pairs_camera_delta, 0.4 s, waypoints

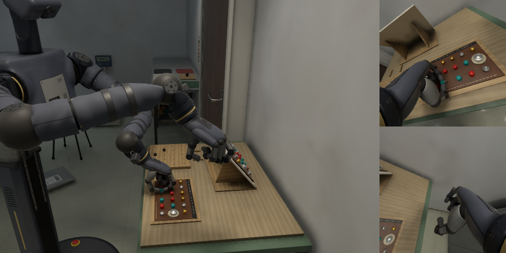R 50 96 733, -1 92 39, 98 9 -18, 28, tips 16 17 107, 16 77 108, 6 43 74, -10 40 66, -21 39 59. L -99 234 1006, 3 97 24, -97 9 -24, 3, tips 18 -34 106, 18 -58 108, 7 -45 64, -10 -42 57, -21 -41 52. Base. Camera 625, 1 -92 -39

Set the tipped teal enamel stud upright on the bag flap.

R: position x=+0 y=+0 z=+0 grip=+1 thumb thumb_x=+0 thumb_y=+0 thumb_z=-1 index index_x=+0 index_y=+0 index_z=+0 middle middle_x=+0 middle_y=+0 middle_z=+0 ring ring_x=+0 ring_y=+0 ring_z=+0 little little_x=+0 little_y=+0 little_z=-1 | L: position x=+0 y=-16 z=-6 grip=-3 thumb thumb_x=+1 thumb_y=-3 thumb_z=-1 index index_x=+1 index_y=+5 index_z=-2 middle middle_x=+0 middle_y=+0 middle_z=+0 ring ring_x=-1 ring_y=-1 ring_z=+0 little little_x=+0 little_y=+0 little_z=+0 | base forward=+0 left=+0 turn_left=+0.0
